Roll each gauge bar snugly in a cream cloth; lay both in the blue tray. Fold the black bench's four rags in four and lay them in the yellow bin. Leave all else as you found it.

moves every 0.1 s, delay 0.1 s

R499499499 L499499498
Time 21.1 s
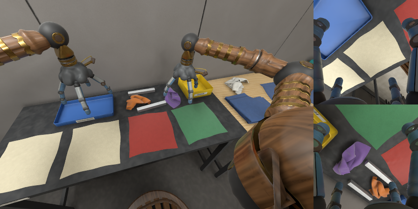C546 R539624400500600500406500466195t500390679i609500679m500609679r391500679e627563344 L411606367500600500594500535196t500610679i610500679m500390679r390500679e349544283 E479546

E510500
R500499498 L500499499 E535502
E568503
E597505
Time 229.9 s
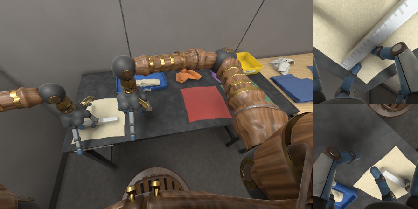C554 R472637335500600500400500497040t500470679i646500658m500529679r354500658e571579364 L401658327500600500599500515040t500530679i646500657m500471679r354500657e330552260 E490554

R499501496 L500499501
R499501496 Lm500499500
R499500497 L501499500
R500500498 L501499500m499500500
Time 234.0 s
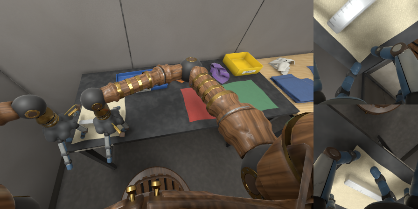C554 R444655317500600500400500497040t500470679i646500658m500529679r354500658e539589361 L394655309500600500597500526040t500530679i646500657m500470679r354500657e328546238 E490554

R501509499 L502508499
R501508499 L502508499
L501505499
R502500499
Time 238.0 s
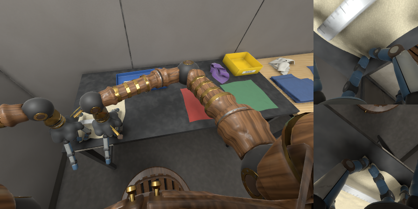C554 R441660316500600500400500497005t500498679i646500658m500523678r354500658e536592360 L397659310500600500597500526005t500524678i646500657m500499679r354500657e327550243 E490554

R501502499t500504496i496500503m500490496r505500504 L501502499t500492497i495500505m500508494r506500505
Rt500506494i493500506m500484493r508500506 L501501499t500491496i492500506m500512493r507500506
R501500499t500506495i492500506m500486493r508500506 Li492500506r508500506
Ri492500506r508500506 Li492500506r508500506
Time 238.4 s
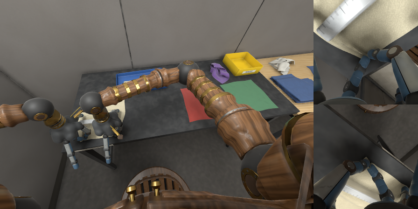C554 R441660316500600500400500497000t500500677i641500662m500519677r360500662e536592360 L397660309500600500597500526000t500520677i640500663m500501677r359500662e327551243 E490554

Ri492500506r508500506 Li492500506m500511494r508500506
Ri492500505r508500505 Lt500492496i492500505r508500505
Ri492500505r508500505 Li492500505r508500505
R501498499i492500505r508500505 L501499500i492500505m500511494r508500505
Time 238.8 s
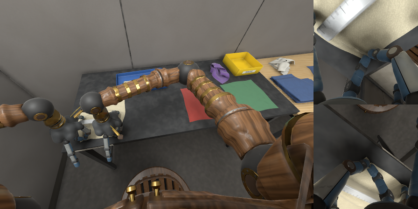C554 R442660316500600500400500497000t500499677i630500669m500518677r370500669e536592360 L397660309500600500597500526000t500521678i630500670m500502677r370500670e327550243 E490554

R501495500i492500505r508500505 L500496501i492500505r508500505
R501492501i491500505r509500504 L500493502i491500505r508500504
R502490502r509500504 L500491502m500511494
R502490503i495500502 L500490503r504500502
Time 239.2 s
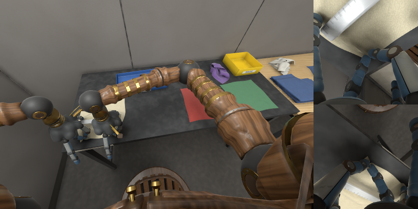C554 R442657317500600500400500497000t500499677i621500675m500518677r380500675e536591360 L397658310500600500597500526000t500521679i620500675m500503678r380500675e328549243 E490554

R501490504i496500501r503500502 L499489505t500490495i497500501r504500502
R500490506 L499490507
R499491507 L500491508t500488494i498500501m500511493
R500492508 L500492508r501500500
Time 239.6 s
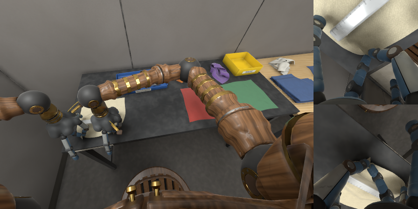C554 R442653319500600500400500497000t500499677i616500677m500518677r384500677e537589361 L396653313500600500597500526000t500522679i616500677m500504677r384500677e328546244 E490554

R500492509 L499492508
R500492509 L499492509
R499493509 L500493509
R499494509e500493501 L500494510
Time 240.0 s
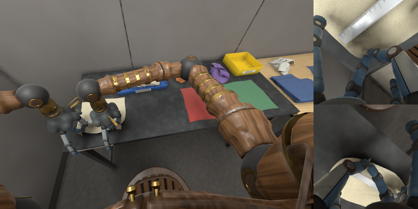C554 R441650323500600500400500497000t500499677i616500677m500518677r384500677e538587362 L396650317500600499597500526000t500521679i616500677m500503678r385500677e329544246 E490554

R499495510 L500495510
R500496511 L499496510
R500497510 L499496510
R499496510 L499496510
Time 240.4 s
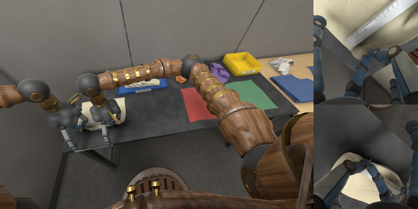C554 R440648329500600500400500497000t500499677i616500677m500518677r385500677e539585362 L395649322500600499597500526000t500521679i616500677m500503678r385500677e329543249 E490554

R499496510 L499496511
R499497510 L499497511
R499498510 L500498511
R499499511 L500499511
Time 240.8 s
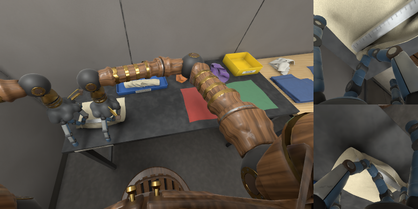C554 R439647333500600500400500497000t500499677i616500677m500518677r385500677e539585362 L394648327500600499597500526000t500521679i616500677m500503678r385500677e330543252 E490554

R499500511 L499500510
R499501510 L499501510
R499502510e501497501 L499502510
R500503511 L499503510
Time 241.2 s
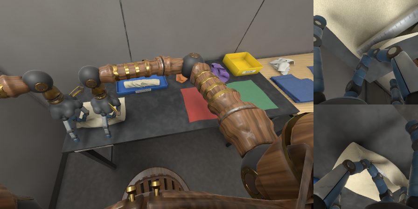C554 R438648338500600499400500497000t500499677i616500677m500518677r385500677e540585362 L393648332500600499597500526000t500521679i616500677m500503678r385500677e330544256 E490554

R500503510 L499504510
R499505509 L500505509
R499507508 L500506509
R500507507 L500506508
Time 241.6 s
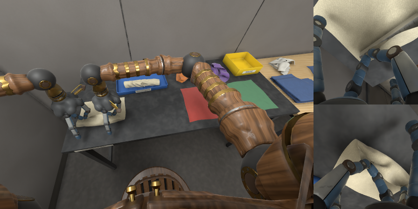C554 R438650343500600500400500497000t500499677i616500677m500518677r385500677e540584362 L393650337500600499597500526000t500521679i616500677m500503678r385500677e331546259 E490554

R500508507 L499507507
R500509506 L500509505
R500509504 L501510504
R501511502 L500512502
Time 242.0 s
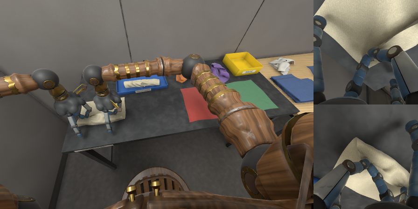C554 R437653346499600500400499497000t500500676i616500677m500519677r385500677e540586363 L392654341500600500597500526000t500522679i616500677m500504677r385500677e331549264 E490554

R501513501m500488494 L500512500
R501514500 L501507500
R501508498 L502503499
L502501498
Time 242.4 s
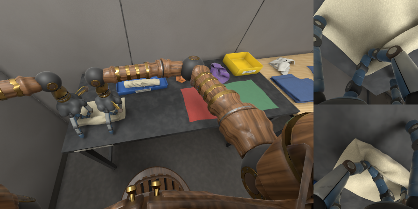C554 R437657347500600500400500497000t500501675i616500677m500520678r385500677e541588362 L392657340500600499597500526000t500522679i616500677m500503678r385500677e331551264 E490554

hold
hold
hold
hold
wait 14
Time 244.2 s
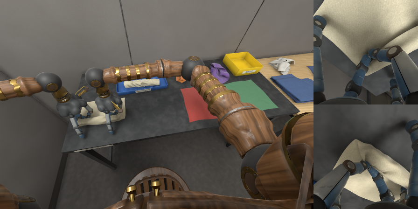C554 R437657347500600500400500497000t500501675i616500677m500520678r385500677e541588362 L392657340500600500597500526000t500522679i616500677m500503678r385500677e331551264 E490554

hold
hold
hold
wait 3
R503501499 L499500498
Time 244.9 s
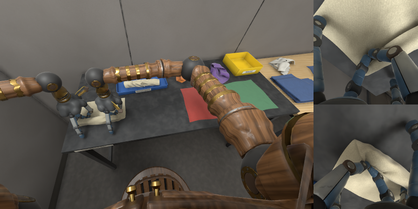C554 R437657347500600500400500497000t500501675i616500677m500520678r385500677e541588362 L392657340500600500597500526000t500522679i616500677m500503678r385500677e331551264 E490554

R505501500 L497500498
R506501500 L496500498
R506501501 L496500498
R505501500
